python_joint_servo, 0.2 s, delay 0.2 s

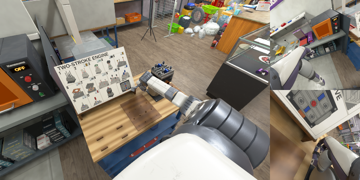R joints 12 44 -10 74 23 -56 9, 530 -553 29, -16 -27 -95, 97 -21 -11, 0, tips 18 35 106, 19 56 108, 7 45 63, -10 42 56, -22 41 51. L joints -7 80 53 110 94 -98 20, 395 466 514, 0 -17 -98, -100 -1 0, 96, tips 15 12 123, 21 -106 124, 4 -106 125, -13 -107 122, -28 -104 102. Torso joints 813. Base. Head -44 47. Camera 107 -56 725, 49 -48 -73, -70 -72 0
right.servo_j([0.218, 0.762, -0.170, 1.296, 0.404, -0.985, 0.157])
right.gripper.move(0.000)
right.move_thumb(0.018, 0.035, 0.106)
right.move_index(0.019, 0.056, 0.108)
right.move_middle(0.007, 0.045, 0.063)
right.move_ring(-0.010, 0.042, 0.056)
right.move_little(-0.022, 0.041, 0.051)
left.servo_j([-0.126, 1.397, 0.933, 1.925, 1.637, -1.718, 0.348])
left.gripper.move(0.096)
left.move_thumb(0.015, 0.012, 0.123)
left.move_index(0.021, -0.106, 0.124)
left.move_middle(0.004, -0.106, 0.125)
left.move_ring(-0.013, -0.107, 0.122)
left.move_little(-0.028, -0.104, 0.102)
torso.move(0.813)
base.move(0.000, 0.000, 0.000)
head.move(-0.770, 0.819)

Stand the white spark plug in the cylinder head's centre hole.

right.servo_j([0.215, 0.771, -0.169, 1.308, 0.420, -0.988, 0.143])
right.move_thumb(0.019, 0.048, 0.099)
right.move_index(0.021, 0.044, 0.100)
right.move_ring(-0.011, 0.042, 0.056)
right.move_little(-0.021, 0.041, 0.051)
